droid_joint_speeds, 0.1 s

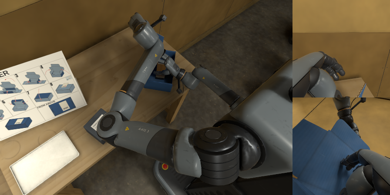R joints -12 -6 -4 96 123 -31 -117, 562 -43 904, 80 47 -37, 41 3 91, 90, tips 18 -2 123, 29 105 124, 6 104 124, -18 104 121. L joints 50 38 -56 102 21 -49 97, 662 -50 1091, 21 -62 -75, -98 -12 -18, 47, tips 16 -15 123, 26 -79 125, 6 -79 124, -15 -79 121. Torso joints 731. Base. Camera 130 406 1694, 34 -33 -88, -62 -78 5

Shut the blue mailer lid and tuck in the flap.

[-0.11, 0.88, -0.39, 0.70, 0.07, 0.71, 0.79, 0.03, 0.000, 0.000, 0.000, 0.000, 0.000, 0.000, 0.000, 0.000, 0.000, 0.000, 0.000, 0.000, -0.32, 0.46, 0.20, 0.33, 0.06, 0.14, 0.02, 0.42, 0.000, 0.000, 0.000, 0.000, 0.000, 0.000, 0.000, 0.000, 0.000, 0.000, 0.000, 0.000, -0.002, 0.000, 0.000, 0.00]
